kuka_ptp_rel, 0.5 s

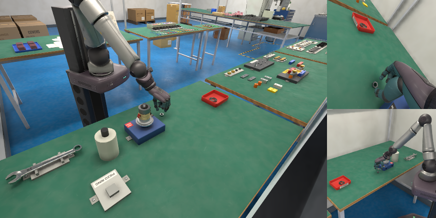R joints 51 32 41 121 -3 2 -33, 499 -50 42, 0 0 -100, 96 27 0, 14, tips 15 25 124, 16 66 125, 6 43 74, -10 40 65, -22 39 59. Torso joints 612. Base. Camera 810 -679 542, -35 74 -58, 89 46 4

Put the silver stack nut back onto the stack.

PTP_REL {A1 0.33, A2 0.68, A3 0.31, A4 -0.34, A5 -0.54, A6 0.25, A7 -0.41}
GRIP(16.6)
SET_thumb({thumb_x -0.4, thumb_y -6.3, thumb_z 1.9})
SET_index({index_x -1.1, index_y 10.0, index_z 2.2})
SET_middle({middle_x -0.5, middle_y 0.9, middle_z 2.5})
SET_ring({ring_x 0.0, ring_y -0.3, ring_z 2.5})
SET_little({little_x 0.4, little_y 0.0, little_z 1.0})
